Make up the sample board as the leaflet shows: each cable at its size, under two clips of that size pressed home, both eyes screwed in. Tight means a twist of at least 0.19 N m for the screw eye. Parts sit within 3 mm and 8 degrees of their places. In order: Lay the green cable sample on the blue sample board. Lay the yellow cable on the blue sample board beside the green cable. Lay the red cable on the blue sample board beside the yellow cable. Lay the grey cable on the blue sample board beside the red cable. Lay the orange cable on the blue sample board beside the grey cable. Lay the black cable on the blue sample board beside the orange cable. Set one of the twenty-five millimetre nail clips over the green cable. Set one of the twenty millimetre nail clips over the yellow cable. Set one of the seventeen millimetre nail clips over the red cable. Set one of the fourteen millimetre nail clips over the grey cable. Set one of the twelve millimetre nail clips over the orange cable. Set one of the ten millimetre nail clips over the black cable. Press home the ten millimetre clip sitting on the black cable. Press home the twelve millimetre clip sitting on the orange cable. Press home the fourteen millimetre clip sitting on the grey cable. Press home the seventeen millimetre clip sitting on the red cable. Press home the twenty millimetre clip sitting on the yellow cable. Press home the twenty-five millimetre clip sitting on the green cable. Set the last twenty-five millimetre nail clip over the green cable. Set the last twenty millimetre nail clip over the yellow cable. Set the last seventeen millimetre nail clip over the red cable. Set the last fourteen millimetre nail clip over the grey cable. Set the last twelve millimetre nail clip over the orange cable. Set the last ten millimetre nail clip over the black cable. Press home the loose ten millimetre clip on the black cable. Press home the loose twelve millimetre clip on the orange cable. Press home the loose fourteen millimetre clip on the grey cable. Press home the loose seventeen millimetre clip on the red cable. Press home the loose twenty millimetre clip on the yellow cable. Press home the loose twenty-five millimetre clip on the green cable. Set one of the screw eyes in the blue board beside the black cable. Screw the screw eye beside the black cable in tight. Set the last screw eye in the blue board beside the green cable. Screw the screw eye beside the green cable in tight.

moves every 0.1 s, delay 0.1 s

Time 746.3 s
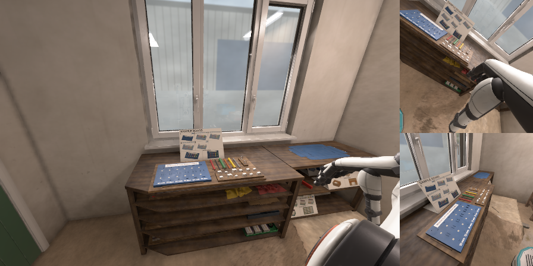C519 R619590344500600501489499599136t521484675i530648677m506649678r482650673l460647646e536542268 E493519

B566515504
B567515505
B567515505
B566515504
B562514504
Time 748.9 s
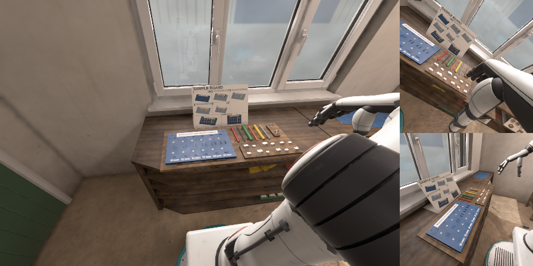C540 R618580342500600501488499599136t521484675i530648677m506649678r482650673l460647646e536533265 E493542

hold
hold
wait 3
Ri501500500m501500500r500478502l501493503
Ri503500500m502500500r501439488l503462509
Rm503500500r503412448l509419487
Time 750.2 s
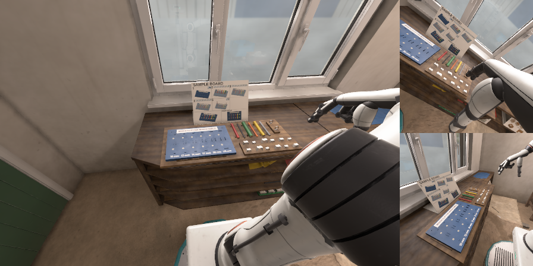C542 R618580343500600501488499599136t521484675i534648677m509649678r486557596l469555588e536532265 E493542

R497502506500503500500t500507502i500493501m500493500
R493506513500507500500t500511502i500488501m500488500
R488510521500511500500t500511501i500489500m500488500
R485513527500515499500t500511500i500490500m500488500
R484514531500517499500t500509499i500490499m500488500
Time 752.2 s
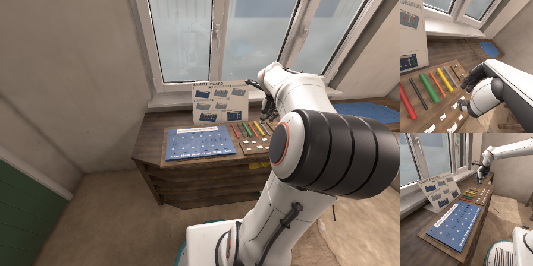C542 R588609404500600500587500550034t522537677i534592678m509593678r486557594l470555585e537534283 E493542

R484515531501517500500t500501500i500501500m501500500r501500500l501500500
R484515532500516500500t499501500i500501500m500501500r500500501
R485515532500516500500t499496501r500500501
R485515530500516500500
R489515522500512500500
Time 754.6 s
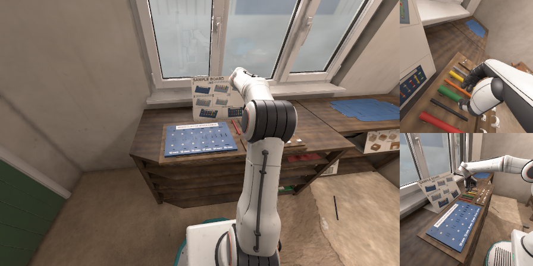C543 R581627422500600500599500513031t521540677i534592678m509593678r486557594l470555585e539552310 E493542

hold
hold
hold
hold
hold
R500506500500501500500
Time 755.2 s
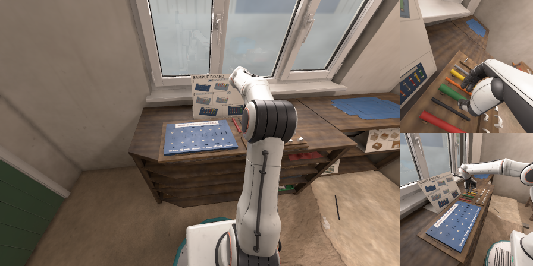C542 R579625430500600500599500514031t521540677i534592678m509593678r486557594l470555585e539550317 E493542

R501513500
R501517500
R501516499
R500514499
R500512499
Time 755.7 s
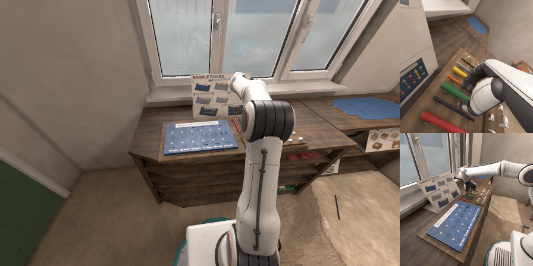C542 R580632430500600500599500514031t521540677i534592678m509593678r486557594l470555585e540551319 E493542

R500507499
hold
R500499499
hold
Rt500504500i500498500m500498500
Rt500506500i500495500m500495500
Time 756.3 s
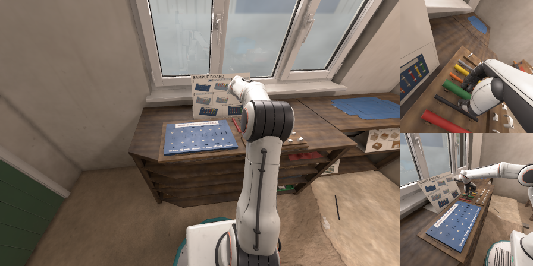C542 R580635430500600500599500514031t521541677i534592678m509593678r486557594l470555585e540551319 E493542

hold
Rt500505500i500495500m500495500
Rt500499500i501500500m500495500
Rt500503499i500499500m500499500
Rt501508498i499497499m500498499r500500497l500501497
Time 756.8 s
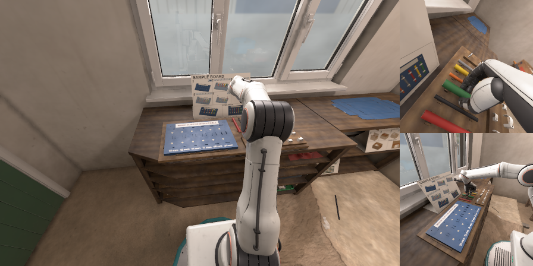C542 R580635430500600500599500514022t521544677i534588678m509587678r486557594l470555585e540551319 E493542

Rt501514496i499494498m499497498r500500496l501500496
Ri499494498m499495497r500500496l501501496
Ri499493498m499494497r500500496l501501496
Rt501512497r500500496l501501496
R500499499m500494498r500500496
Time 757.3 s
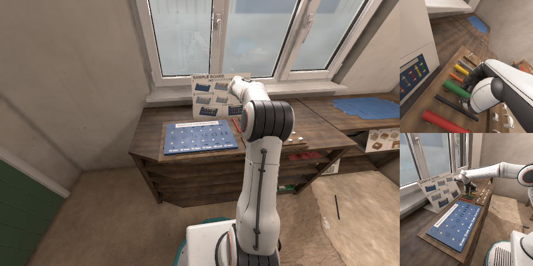C542 R580635430500600500599500514020t521547676i534587678m508588677r486557588l470557579e540551319 E493542

Rr499501496l500501497
R500498499r499501496l500501497
R500491499
R499481499r500501497l500501497
R497468498
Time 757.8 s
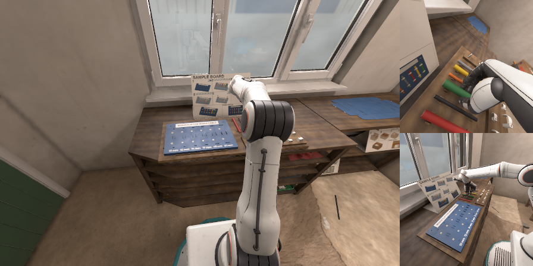C542 R579632430500600500599500514020t521546676i534587678m509587678r486558582l470558574e539551318 E493542

R492463494
R477472486r499502498l500501499
R461487477
R453496473
R453498472
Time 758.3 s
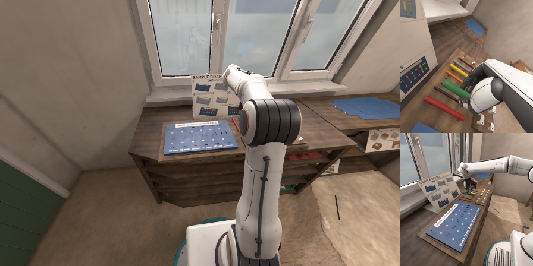C542 R565620421500600501599500514020t521546676i534587678m509587678r485560580l469559572e535545308 E493542

R453499472
R452500472
R453500473
R455501474
R470508481
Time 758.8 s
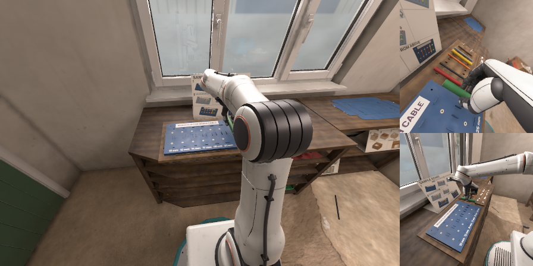C542 R539621406501600501599499514020t521546676i534587678m509587678r485560580l469560572e529540296 E493542

R484515489
R495512496499500501500
hold
hold
hold
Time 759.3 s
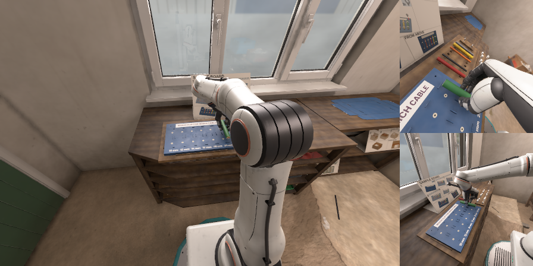C542 R535625404500600500599500514020t521546676i534587678m509587678r485560580l469560572e528540296 E493542

R500503499
R499507499500499500500
R499508499
R500506499
R501504499
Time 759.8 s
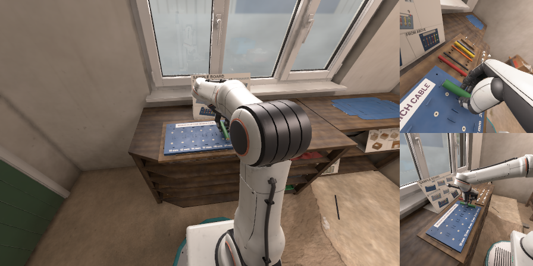C542 R535628404500600500599500514020t521546676i534587678m509587678r485560580l469560572e528540297 E493542

R501503499
hold
hold
Rt500512496r500502499
hold
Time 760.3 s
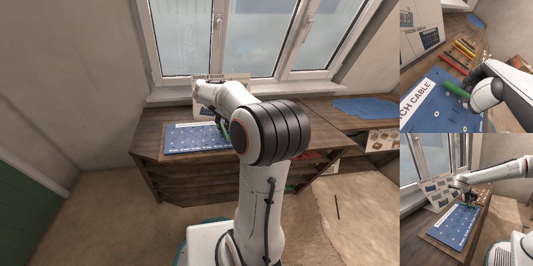C542 R535629404500600500599500514020t521546676i534587678m509587677r485560580l469560572e528540297 E493542

Rt500509498i499496499m500496499r500501499
Rt500503500i500499500m500499500r500499500
Rt501500500i500501500m500501500
Rt501499500i500502500
Rt500499500i500502500m500502500
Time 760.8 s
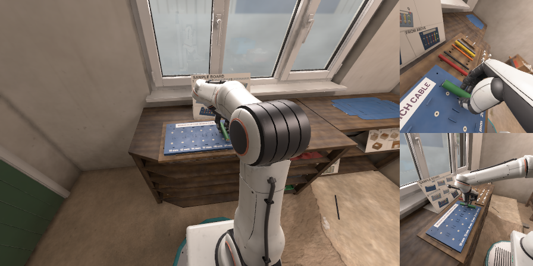C542 R535629404500600500599500514022t521545677i534588678m509588678r486560580l469559572e528540297 E493542

Rt500497500i500503500m500503500
Rt500496500i500503500m500504500
Rt500496500r500499502l501498503
Rr500499505l500498505
Ri500501500r500499505l501497508
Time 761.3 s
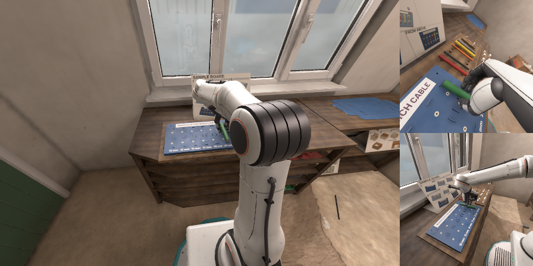C542 R535629404500600500599500514030t521541677i534592678m509592678r486559582l469558575e528540297 E493542

R500498499r500498509l501498507
R501488499l500500504
R504478501r500499507l501500502
R520481508r500500503l501500503
R538490516r500500503l501500502
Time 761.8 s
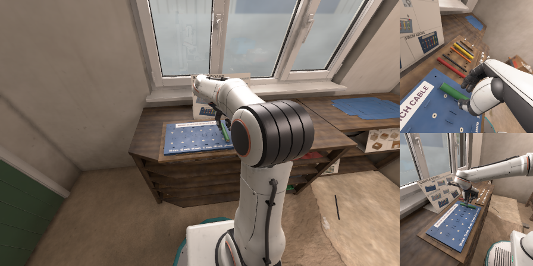C542 R538623405500600500599500515031t521540677i534592678m509592678r486557592l470556582e529540296 E493542

R549497520l500500502
R551499520l500499501
R551499520
R551499521
R551500521
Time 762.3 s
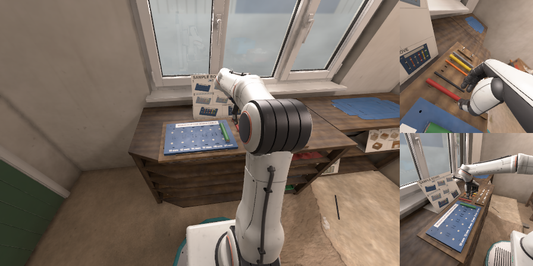C542 R565622417500600499599501515031t521540677i534592678m509592678r486557594l469555584e535543305 E493542

R551500520
R551499521
R551499521
R550501520501500500500
R546504519
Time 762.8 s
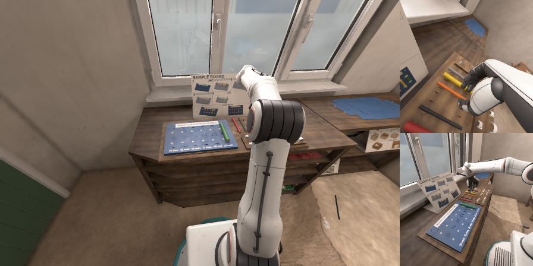C542 R593622429499600499599501515031t521540677i534592678m509592678r486557594l469555584e544551318 E493542

R530512512
R513518505
R503512501
hold
hold
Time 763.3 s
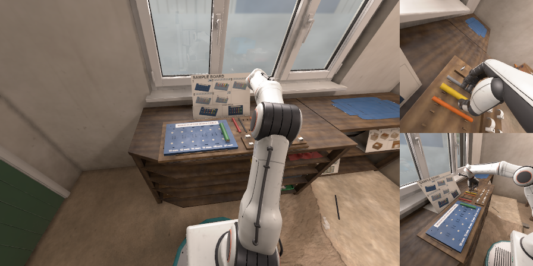C542 R601628433499600499599501515031t521540677i534593678m509592678r486557594l469555584e548555322 E493542

hold
hold
hold
R499499500
hold
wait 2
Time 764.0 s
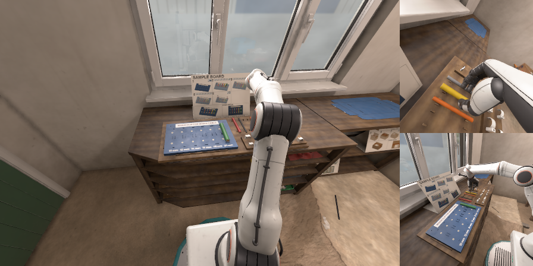C542 R601628433500600500599501515031t521540677i534593678m509592678r486557594l469555584e547555322 E493542

R500507499500501500500t500502500i500499500
R500514500t500506498i500497499m500498499r500500498l501501499
R500517500t500502500i500499500m500499500r499500500l501500500
R500513499t500505499i500498500m500498500r500500498l501500499
R500507498t501508498i499497499m500496499r500500496l500500496
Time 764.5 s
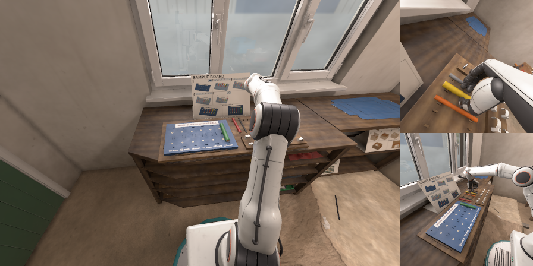C542 R601635433499600499599501514026t521544676i534591678m509591677r486557593l470555584e548556324 E493542

R500501499t500499500i500499500m500499500r500500501l500500501
Rt500496501r500500502l500500502
Rt499494502l500500503
Rt500499501i500499501m500499501
Rt500504500i500496500m500496500
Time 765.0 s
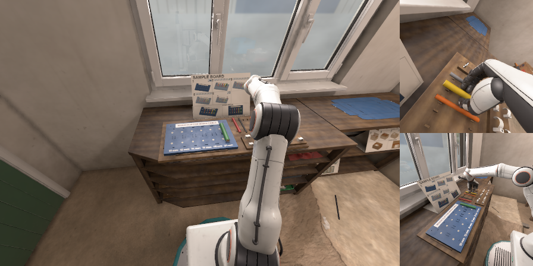C542 R601636433499600500599501514026t521543677i534590678m509590678r486557594l469555585e548556324 E493542

Rt500506500i500495500m500496500
Rt500505500i500494500m500495500
Rt500504500i500495500m500496500
Rt500501500i500499500m500501500
Rt501506498i499498499m500499499r500500499l501500499
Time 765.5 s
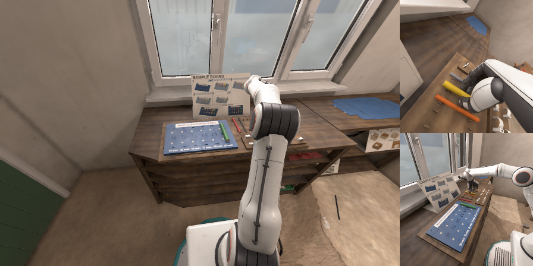C542 R601635433500600500599501514017t521547677i534584679m509585678r486557594l469555585e548556324 E493542

Rt501511496i499496498m500497498r500500496l501501496
Rt501513496i499494498m500495498
Rr500500496l501501496
Ri499493498m499494498r500500496l501501497
Rr500500496l501501497
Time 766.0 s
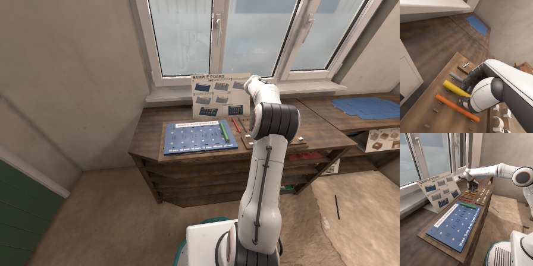C542 R601636433499600500599501514015t521549676i534585678m509585677r486557589l470557580e548556324 E493542

Rr500501496l500501497
R500498499m500495498r500501496l500501497
R500491499
R499481499r500501496l500501497
R497469498
